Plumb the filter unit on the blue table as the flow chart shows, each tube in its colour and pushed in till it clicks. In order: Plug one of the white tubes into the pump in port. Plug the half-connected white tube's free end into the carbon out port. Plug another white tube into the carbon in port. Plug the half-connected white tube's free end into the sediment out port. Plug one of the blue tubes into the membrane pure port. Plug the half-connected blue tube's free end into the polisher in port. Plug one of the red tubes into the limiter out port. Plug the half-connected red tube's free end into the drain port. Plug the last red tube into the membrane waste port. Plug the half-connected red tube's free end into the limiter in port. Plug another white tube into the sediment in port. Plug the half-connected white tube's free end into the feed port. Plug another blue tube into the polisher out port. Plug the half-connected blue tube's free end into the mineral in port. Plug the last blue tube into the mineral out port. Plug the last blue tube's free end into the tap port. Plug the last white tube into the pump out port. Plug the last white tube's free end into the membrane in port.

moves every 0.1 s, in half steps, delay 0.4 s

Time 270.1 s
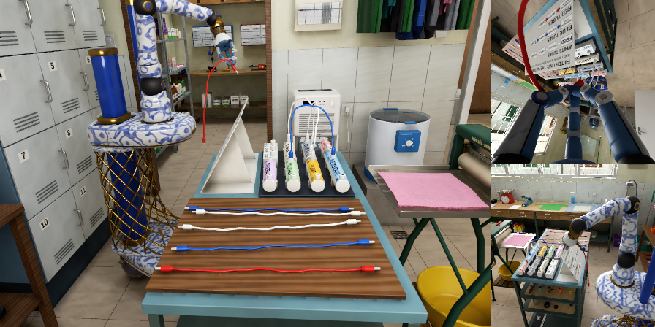C522 R479537654531578445589497545000t500492647i505503646m493507648e392474646

B500509485
B500508487
B500507488
B500506490
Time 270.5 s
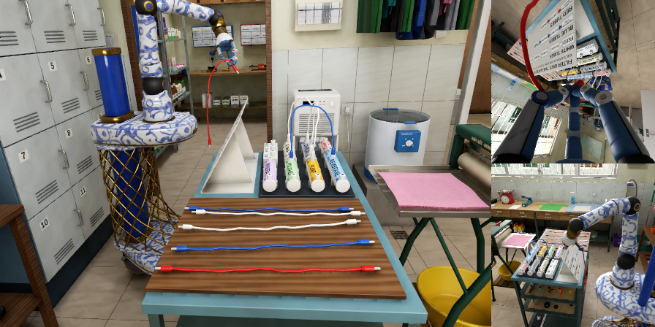C522 R480537653527578444592497540000t500492647i505503646m493507648e393474649

B500505492
B500503494
B500502496
hold
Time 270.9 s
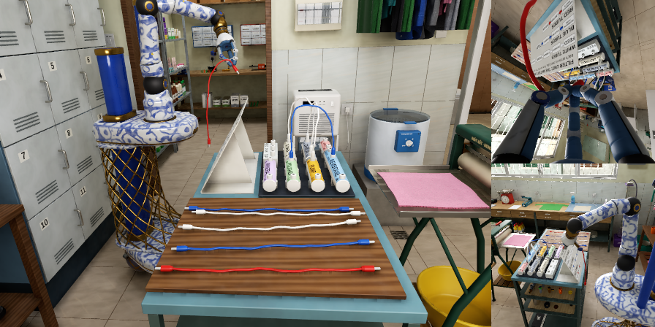C522 R481537652525578442593497537000t500492647i505503646m493507648e393474652

B500501499
B500502497
B500504494
B500505492
